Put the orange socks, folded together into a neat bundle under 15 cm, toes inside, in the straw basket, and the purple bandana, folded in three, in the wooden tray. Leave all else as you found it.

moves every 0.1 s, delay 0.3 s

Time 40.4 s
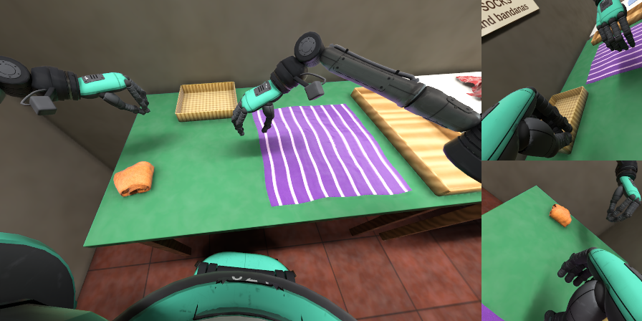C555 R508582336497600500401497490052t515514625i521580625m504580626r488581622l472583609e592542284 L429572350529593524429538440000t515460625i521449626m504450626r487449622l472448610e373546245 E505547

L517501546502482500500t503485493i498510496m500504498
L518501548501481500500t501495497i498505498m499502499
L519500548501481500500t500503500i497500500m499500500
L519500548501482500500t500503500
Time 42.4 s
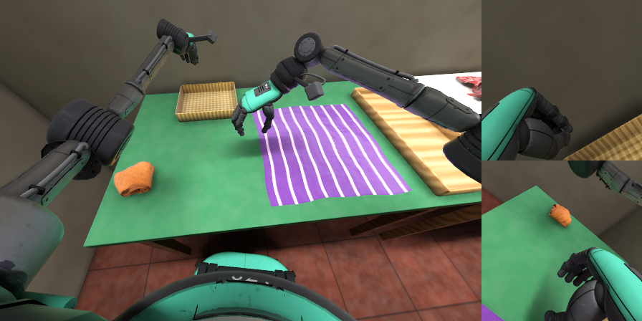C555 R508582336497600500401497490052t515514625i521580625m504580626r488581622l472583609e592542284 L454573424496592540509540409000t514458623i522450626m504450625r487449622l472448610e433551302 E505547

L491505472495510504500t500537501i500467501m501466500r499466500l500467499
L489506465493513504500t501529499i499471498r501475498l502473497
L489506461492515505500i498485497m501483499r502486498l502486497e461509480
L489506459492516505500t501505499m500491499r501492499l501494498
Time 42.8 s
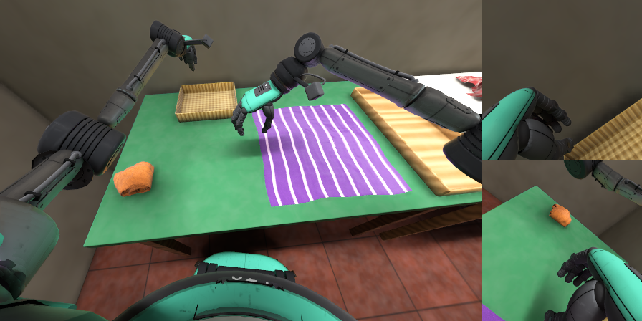C555 R508582336497600500401497490052t515514625i521580625m504580626r488581622l472583609e592542284 L453573419496592539503539408016t514469625i523438628m503439627r486438624l470436612e427555300 E505547

L488507458492516505500t500501500l501497499
L488507458492516506500
L488507458492516506500
L489507458491516505500
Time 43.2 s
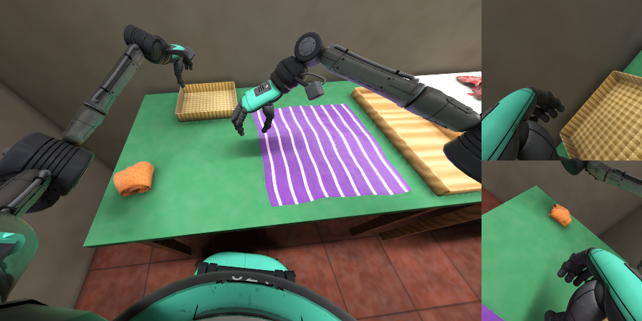C555 R508582336497600500401497490052t515514625i521580625m504580626r488581622l472583609e592542284 L447577401496596529477527406072t515497624i521409626m504410625r487411622l472409609e411560291 E505547

L489507459491516505500
L489506459492516505500
L488507459492516505500
L488507458491516505500
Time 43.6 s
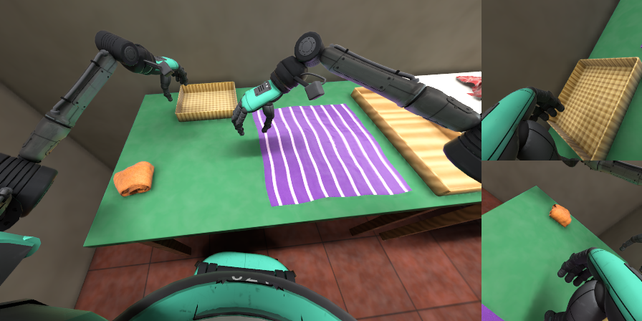C555 R508582336497600500401497490052t515514625i521580625m504580626r488581622l472583609e592542284 L442580382493598519454514412073t515497624i521409625m504409625r487409622l473407608e398560281 E505547

L489507458491516506500
L489507459492516506500
L489508459492516505500
L489507458491516505500e483482479
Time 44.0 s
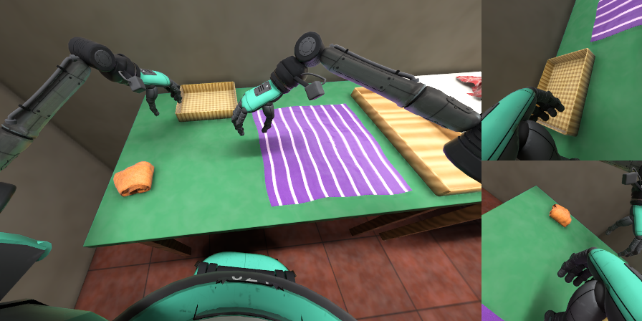C555 R508582336497600500401497490052t515514625i521580625m504580626r488581622l472583609e592542284 L437583366489599511436502423073t515497624i521409625m504409625r487409622l473407608e388557272 E505547

L489507458491516506500
L489508458492515506500
L489508458492515505500
L489507458492516505500
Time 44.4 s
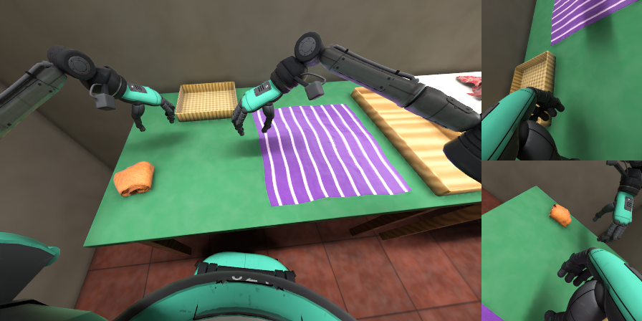C555 R508582336497600500401497490052t515514625i521580625m504580626r488581622l472583609e592542284 L432587345481598503418486444073t515497624i521409625m504409625r487409622l473407608e380551262 E505547

L489507459492516506500
L490507463492514505500
L491506468493512504500
L493504477495508503500
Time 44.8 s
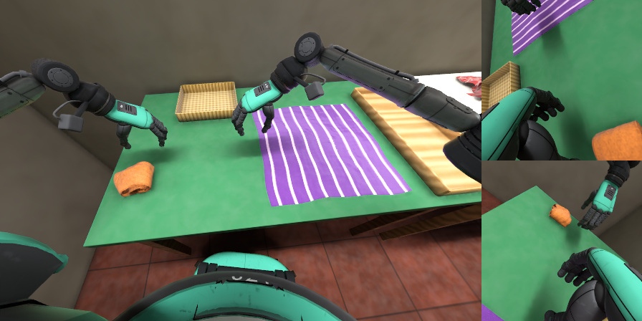C555 R508582336497600500401497490052t515514625i521580625m504580626r488581622l472583609e592542284 L427590327473596498410474466073t515497624i521409625m504409625r487409622l473407608e374541253 E505547

L496502486497505502500
L498501493
hold
hold
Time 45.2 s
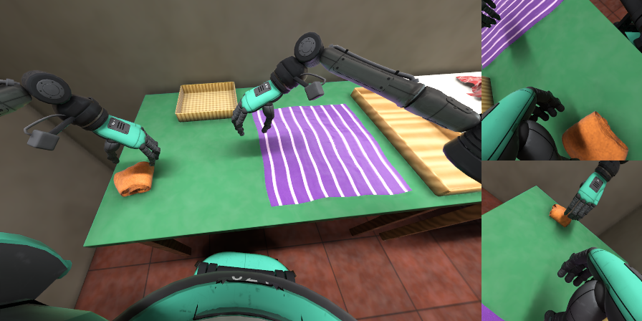C555 R508582336497600500401497490052t515514625i521580625m504580626r488581622l472583609e592542284 L423592315467594495407466483073t515497624i521409625m504409625r487409622l473407608e372530247 E505547

hold
L499505500500500499500
L498511500500500498500
L497520500500499497500
L496526499501499496500
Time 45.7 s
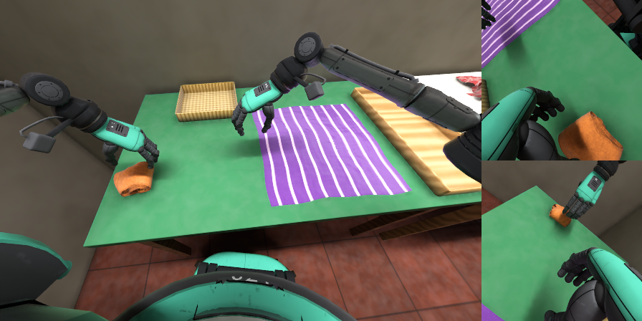C555 R508582336497600500401497490052t515514625i521580625m504580626r488581622l472583609e592542284 L422593314466594494407466485073t515497624i521409625m504409625r487409622l473407608e372528246 E505547

L496528499501499497500
L497526500501499498500
L499522500501500498500
L500516500
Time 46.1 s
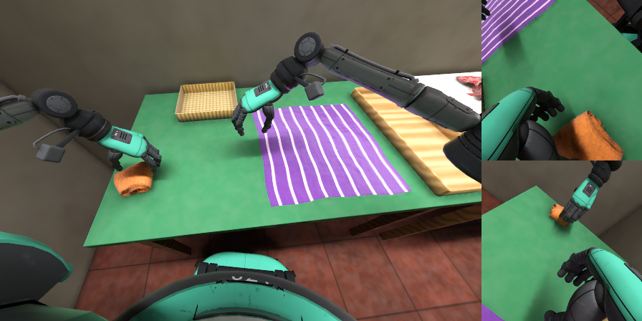C555 R508582336497600500401497490052t515514625i521580625m504580626r488581622l472583609e592542284 L421601313471595494406470484073t515497624i521409625m504409625r487409622l473407608e371528245 E505547

L500510500
L500506499
L500503499
hold
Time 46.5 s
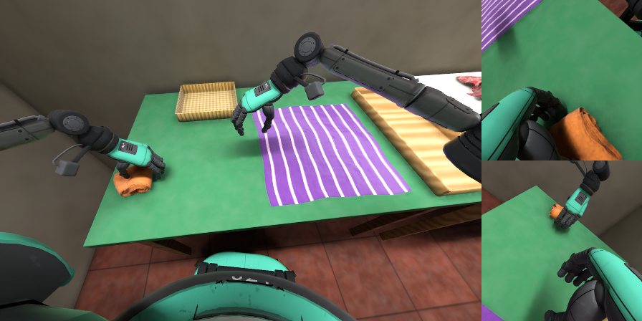C555 R508582336497600500401497490052t515514625i521580625m504580626r488581622l472583609e592542284 L421611314473596495405473483073t515497624i521409625m504409625r487409622l473407608e372531246 E505547

Li500499500
hold
hold
Li500498500
Lt500494500i500505500m500505500r500504500l500504501
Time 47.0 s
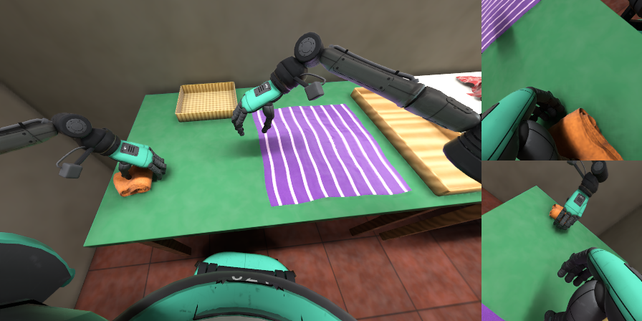C554 R508582336497600500401497490052t515514625i521580625m504580626r488581622l472583609e592542284 L421612314474596496405473483072t515497624i521410625m504409625r487409622l473407608e371531246 E505547

hold
Lt500494500m500505500l500504501
Lt500494500i500505500m500505500r500504500l500506500
Li500506500m500505500r500504500
Lt500495500m500505500r500504500l500505500
Lt500495500i500505500m500505500r500505500l500505500
